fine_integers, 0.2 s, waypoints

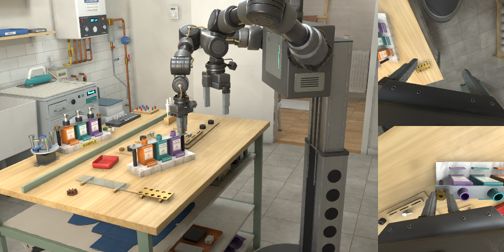R 512 -107 131, 0 0 -100, 68 73 0, 23. L 420 291 335, 0 0 -100, -39 92 0, 110. Base. Camera 640 1662 709, -9 -95 -30, -99 10 -3
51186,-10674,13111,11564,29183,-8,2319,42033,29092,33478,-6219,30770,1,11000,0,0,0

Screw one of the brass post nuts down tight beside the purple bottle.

51185,-10679,13110,13078,28538,-8,0,42004,29084,33503,-6219,30768,2,11000,-1,0,-2
